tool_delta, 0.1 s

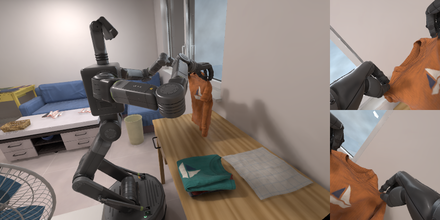R 231 186 875, 47 84 27, 73 -54 42, 0, tips 15 41 124, 25 50 125, 2 48 125, -12 47 122, -27 49 110. L 172 192 1108, 53 85 0, -85 53 1, 0, tips 15 -39 124, 21 -50 125, 5 -49 125, -12 -47 122, -27 -49 110. Base. Camera 1362, -3 39 92, 100 7 0

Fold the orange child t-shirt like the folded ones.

R499515482496501500500t503529486i494484492m502491495r500501500l500501500 L498484481504502503501t504470485i498519491m500509495r500499500l500499500 B500500500
